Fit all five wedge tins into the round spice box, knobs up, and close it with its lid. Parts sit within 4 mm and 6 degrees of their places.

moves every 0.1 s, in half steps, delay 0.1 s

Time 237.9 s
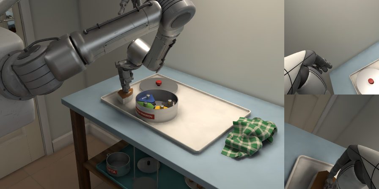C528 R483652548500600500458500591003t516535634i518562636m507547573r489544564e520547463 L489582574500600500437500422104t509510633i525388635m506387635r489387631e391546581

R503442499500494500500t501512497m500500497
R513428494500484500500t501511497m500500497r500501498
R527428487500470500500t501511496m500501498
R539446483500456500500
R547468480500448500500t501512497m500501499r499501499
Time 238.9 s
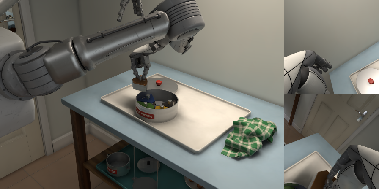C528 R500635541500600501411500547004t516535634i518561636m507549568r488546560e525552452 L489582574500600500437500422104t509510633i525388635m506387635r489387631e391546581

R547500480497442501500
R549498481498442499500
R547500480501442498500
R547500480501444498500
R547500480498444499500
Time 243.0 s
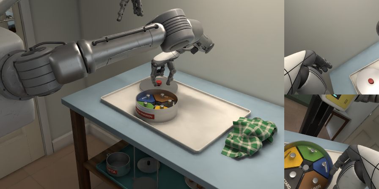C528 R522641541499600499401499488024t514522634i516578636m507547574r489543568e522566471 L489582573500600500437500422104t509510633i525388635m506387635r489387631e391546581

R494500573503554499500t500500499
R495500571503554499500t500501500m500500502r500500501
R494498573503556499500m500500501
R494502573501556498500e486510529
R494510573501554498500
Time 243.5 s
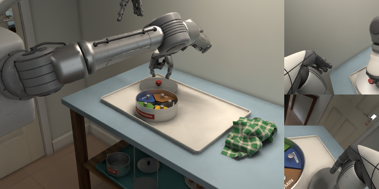C528 R521642558499600499405499530026t514521634i516580636m507546579r489544571e520570476 L489582573500600500437500422104t509510633i525388635m506387635r489387631e391546581

R493518571503552497500
R495520556503542497500
R496514537503528499500
R498506516503514499500
R496502505
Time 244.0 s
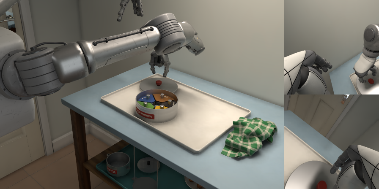C528 R521646574499600499424500565026t514521634i516580636m507547580r489544571e518572481 L489582574500600500437500422104t509510633i525388635m506387635r489387631e391546581

hold
hold
hold
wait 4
R497526497t501504500i500495500
R497550497t501505500i500494500
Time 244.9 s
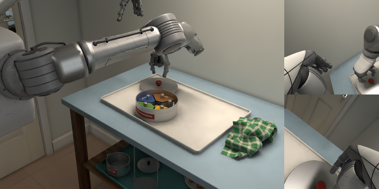C528 R521646574500600500425500566026t514521634i516580636m507547580r489544571e518572481 L489582574500600500437500422104t509510633i525388635m506387635r489387631e391546581

R497554497t501505500i500493500
R499536497t501505500i500493500
R497520497t501505500i500493500
R494510498t501505500i501493500
Rt501505500i500498499
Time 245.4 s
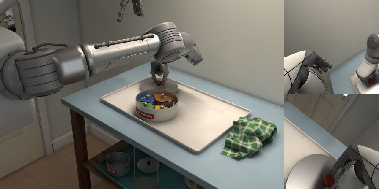C528 R521657574500600500425500566013t515529634i516571636m507547580r489544571e518579482 L489582574500600500437500422104t509510633i525388635m506387635r489387631e391546581

Rt500504499i500494498
Rt501510497i502488496m500500498r500500498
Rt501516495i503482495m500500496r500500497
Rt502517495i503482495r500500497
Rt501517495m500500497r500500497
R499496497t501517495i502483494m500500497r500500497
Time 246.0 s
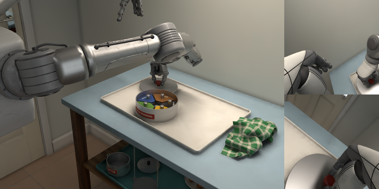C528 R520657574500600500425500566011t515530634i517568636m507547577r489544569e518580482 L489582574500600500437500422104t509510633i525388635m506387635r489387631e391546581

R498488499t501518495m500500497r500500497
R498474499t501518495m500500497r500501497
R496448499t502518495m500500497r500501497
R497430492t502518495m500500497r500501497
R495422474t502518495m500500497
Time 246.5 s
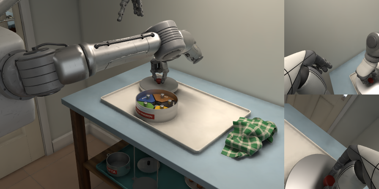C528 R520653574500600500425500566011t515530634i516568635m507547572r489545563e518577481 L489582574500600500437500422104t509510633i525388635m506387635r489387631e391546581

R492430451t502518495m500501497r500501498
R492450423t502518495
R491472406t502518495r500501499e527452418
R492488397t502518495
R490494397t502518495r500501500
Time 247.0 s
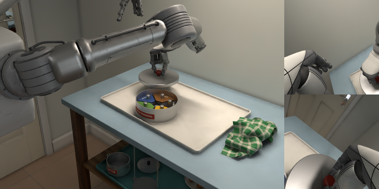C528 R519639560501600501425500566011t515530634i516568635m507548568r489546560e524562466 L489582574500600500437500422104t509510633i525388635m506387635r489387631e391546581

R490498397t502518495
R488498396t502518495
R488498396t502518495
R490498401t502518495
R491498421t502518495
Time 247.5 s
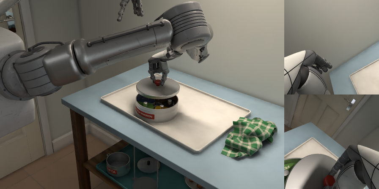C528 R517638534501600501425500566011t515530634i516568635m507548568r489547560e528555441 L489582574500600500437500422104t509510633i525388635m506387635r489387631e391546581

R493498448t502518495
R495498474t502518495
Rt502518495
Rt502518495
Rt502518495
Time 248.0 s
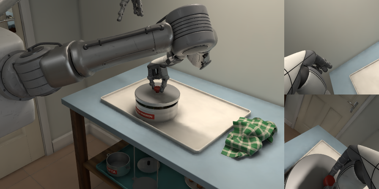C528 R516638522500600500425500566011t515530634i516568635m507548568r489547560e528554430 L489582574500600500437500422104t509510633i525388635m506387635r489387631e391546581

R496498499498500499500t502518495
R493502501494500498500t502518495
R489506506493500495500t502518495
R489510506495500496500t502518495
R492510503497500497500t502518495
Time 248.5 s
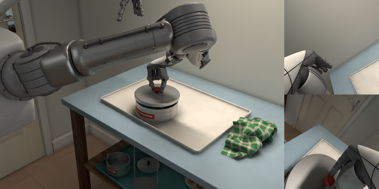C528 R516640522501600497425503566011t515530634i516568635m507548568r489547560e528553432 L489582573500600500437500422104t509510633i525388635m506387635r489387631e391546581

R496508499t502518495
R499504497t502518495
R501500496t502518495
R502498494t502518495
R502500494t502518495
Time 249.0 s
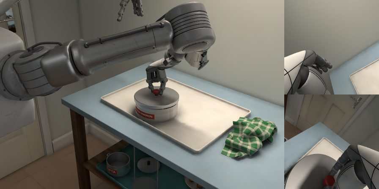C528 R516642522503600496425505566011t515530634i516568635m507548568r489547560e528554433 L489582573500600500437500422104t509510633i525388635m506387635r489387631e391546581

R500502496t502518495
R499506497503500503500t502518495
R499508497505500504500t502518495
R501508496505500504500t502518495
R499506497505502504500t502518495
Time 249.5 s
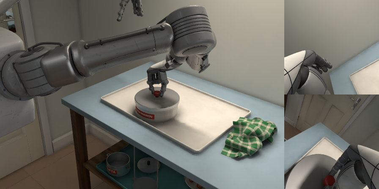C528 R516644522501600498425502566011t515531634i516568635m507548568r489547560e529556432 L489582574500600500437500422104t509510633i525388635m506387635r489387631e391546581

R498502499503500503500t502517495
Rt502517495
R496498499500500500500t502517495
R496498499t502517495
Rt501513496i502487496
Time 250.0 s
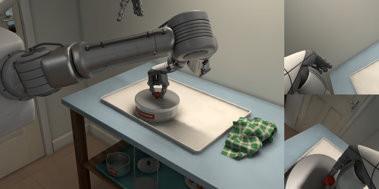C528 R516645522498600500425499566011t515531634i516568635m507548568r489547560e529558431 L489582574500600500437500422104t509510633i525388635m506387635r489387631e391546581

R498500499t500504499i500495499
Rt500499500i500501500
hold
R498496499t500499500
R497484501t500499500i500500499
R496466500t500497500i500502500
R494444498t499494500i500508500m500500502r500499503
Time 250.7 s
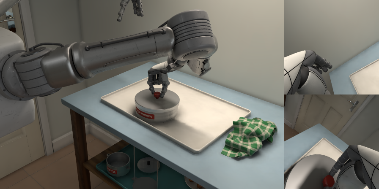C528 R516643522498600500425499566014t515529634i516570635m507548568r489547560e529557431 L489582574500600500437500422104t509510633i525388635m506387635r489387631e391546581

R492428493t499492500i500510500m500497505r500499505
R481420482t499491500i500510500m500498508r500499506e487460480
R471420471t498490500i500510500m500499508r500499506e484458470
R461422458t498489500i500510500m500501506r500499505
R459428453t499493500i500507500r500498504
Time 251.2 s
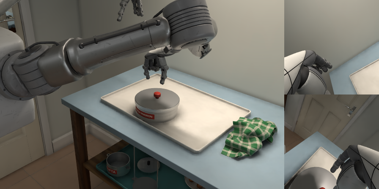C528 R512625517499600500425499566034t513516634i516586636m507546577r489545568e526548424 L489582574500600500437500422104t509510633i525388635m506387635r489387631e391546581

R466446461m500501502
R477464476
R487484490
R494494498
hold
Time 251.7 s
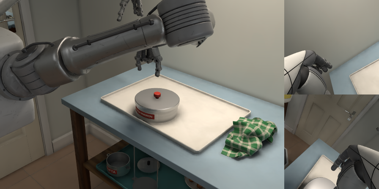C528 R507615511499600500425499566042t512510634i516591636m507547580r489543571e523543414 L489582574500600500437500422104t509510633i525388635m506387635r489387631e391546581

R496498499
hold
hold
hold
hold
